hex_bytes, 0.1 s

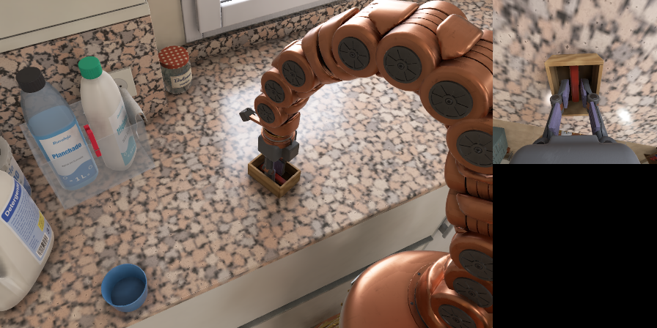R 69 815 602, 0 100 0, 70 0 72, 20. Camera 839, 0 79 61, 100 -1 0

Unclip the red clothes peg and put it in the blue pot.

8007FF7DA800800800B4B
